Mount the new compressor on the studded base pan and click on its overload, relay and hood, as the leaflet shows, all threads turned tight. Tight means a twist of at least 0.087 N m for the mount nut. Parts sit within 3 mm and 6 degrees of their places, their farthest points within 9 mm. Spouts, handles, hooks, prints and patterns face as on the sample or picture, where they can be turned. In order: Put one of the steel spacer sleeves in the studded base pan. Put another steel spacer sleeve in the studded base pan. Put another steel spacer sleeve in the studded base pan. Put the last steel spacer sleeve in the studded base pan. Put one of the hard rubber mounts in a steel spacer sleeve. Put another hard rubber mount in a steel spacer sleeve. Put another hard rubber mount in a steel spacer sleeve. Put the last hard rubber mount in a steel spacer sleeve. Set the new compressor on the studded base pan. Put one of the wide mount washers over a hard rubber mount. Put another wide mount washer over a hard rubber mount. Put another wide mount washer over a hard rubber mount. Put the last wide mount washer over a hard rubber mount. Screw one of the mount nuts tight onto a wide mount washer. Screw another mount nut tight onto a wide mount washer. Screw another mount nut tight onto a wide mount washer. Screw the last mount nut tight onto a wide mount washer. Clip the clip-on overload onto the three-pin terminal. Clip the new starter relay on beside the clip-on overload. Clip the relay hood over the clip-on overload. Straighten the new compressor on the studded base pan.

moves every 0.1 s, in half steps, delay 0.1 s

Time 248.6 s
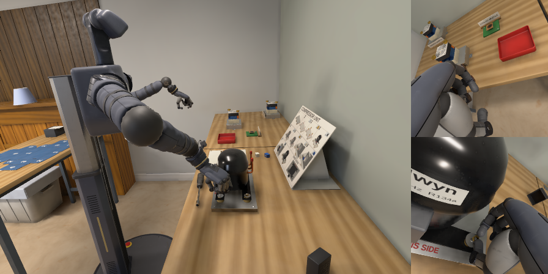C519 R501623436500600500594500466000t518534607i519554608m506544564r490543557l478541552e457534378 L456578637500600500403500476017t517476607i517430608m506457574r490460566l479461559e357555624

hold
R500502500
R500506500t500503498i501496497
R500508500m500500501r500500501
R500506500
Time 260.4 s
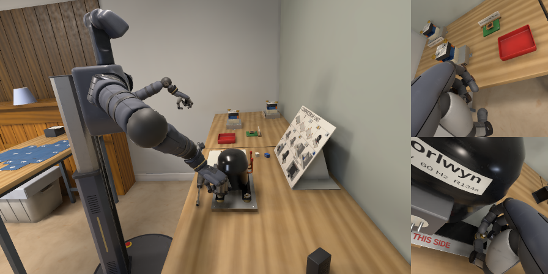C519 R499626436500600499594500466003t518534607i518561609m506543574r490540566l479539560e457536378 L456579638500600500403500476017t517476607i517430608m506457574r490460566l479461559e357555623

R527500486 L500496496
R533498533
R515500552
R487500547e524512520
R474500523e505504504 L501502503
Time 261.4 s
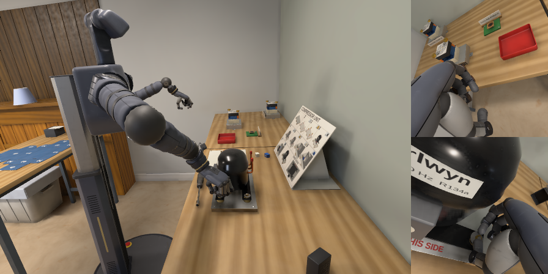C519 R501626434500600499594500466002t518534607i518559608m506543574r490540566l479539560e457535378 L456579638500600500403500476017t517476607i517430608m506457574r490460566l479461559e357555623

R497500521t499501499
R498500523 L502504505
hold
R500500504 L494500504
Rt501501500
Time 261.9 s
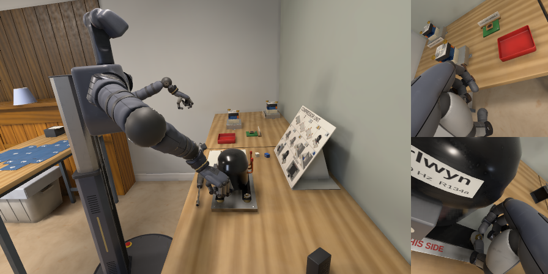C519 R501626437500600500594500465003t517534606i518561609m506543574r490540566l479539560e458536379 L456579637500600500403500477017t517476607i517430608m506457574r490460566l479461559e357555623

Ri500498498
Ri501497498
R497500510 L502502501
R493500523 L503500499
R486500515i500498499
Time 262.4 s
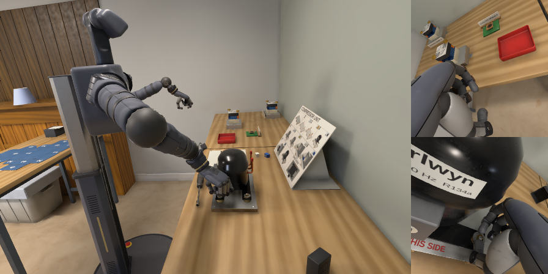C519 R501626439500600500594500465002t518535606i519559608m506543574r490540566l479539560e460537380 L456578637500600500403500476017t517476607i517430608m506457574r490460566l479461559e357555623

R479500479t500503498i500496498m500500499r500500499l500500499
R488500455t499500500i500500501m500500501r500500501l500500501
R507504448t500499500i499500501l500500501
R521506461r500500501l500500501
R523504489i498504502 L497492488
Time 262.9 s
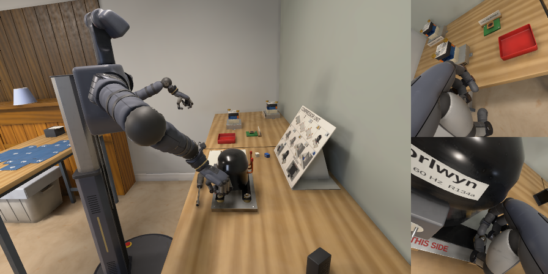C519 R501626436499600499594500466003t518533607i518558608m506543575r490540566l479539560e457536378 L456579638500600499403500476017t517476607i517430608m506457574r490460566l479461559e357555623

R518500527e531508524
R502502534t500502499 L505502503
R484502515t501502499 L504506511
R474500481 L497502505
R482500458i500499499
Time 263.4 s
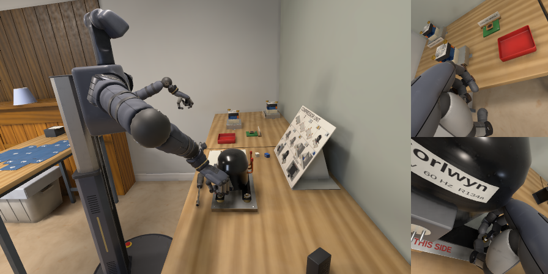C519 R500626439500600500594500465002t517535606i518560609m506543575r490540566l478539560e459537379 L457579638500600500403500476017t517476607i517430608m506457574r490460566l479461559e357555623

R505500462
R520502490
R528500525 L506504501
R514500540
R494498537
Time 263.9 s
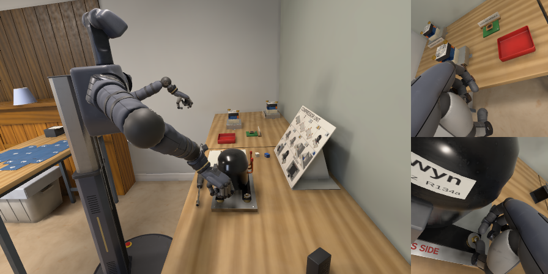C519 R502626437499600500594500465003t514533607i518559608m506543575r490540566l478539560e459537380 L456578637500600500403500477017t517476607i517430608m506457574r490460566l479461559e357555624

R485500513t505502500 L499500502
R477502478t501501500
R487500458 L499498497
R502502459e482482482
R519500489e505492503
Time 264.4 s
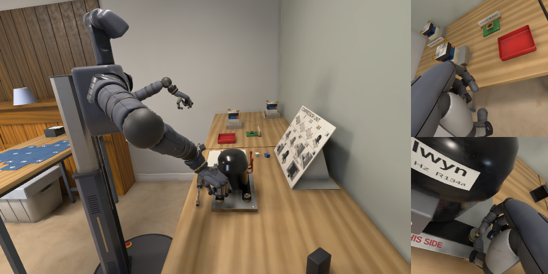C519 R500626434500600500594500465001t518535606i518559608m506543575r490540566l478539560e456535377 L456578637500600500403500476017t517476607i517430608m506457574r490460566l479461559e357555623

R526500525e526506519
R514500540e530512525
R495498538t503501500
R484500515
R477502478 L499500502
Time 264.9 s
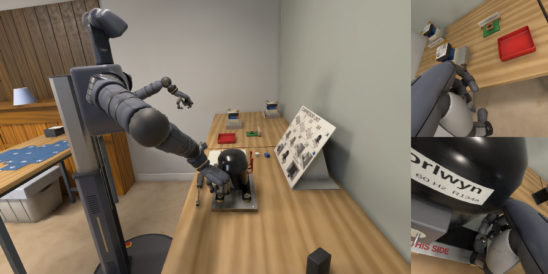C519 R501626440500600500594500466001t518535606i518559607m506543575r490540566l478539560e460537381 L456579637500600500403500476017t517476607i517430608m506457574r490460566l479461559e357555623

R486500460
R502502459i500499500 L497498496
R519500489
R526500524
R516500541
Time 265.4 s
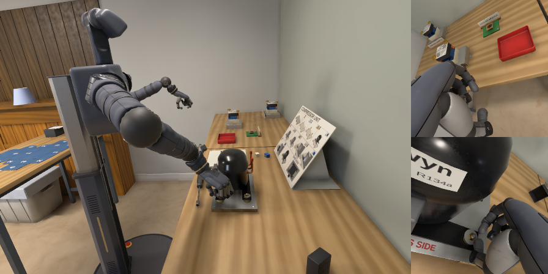C519 R502626435500600499594500465003t514534606i518560608m506543575r490540566l478539560e458536379 L456578636500600500403500476017t517476607i517430608m506457574r490460566l479461559e357555623

R495498538 L503502504
R482500518t508501501
R477502483t503501500 L501500503
R487500463 L498498499
R503502457t499500500 L498496495
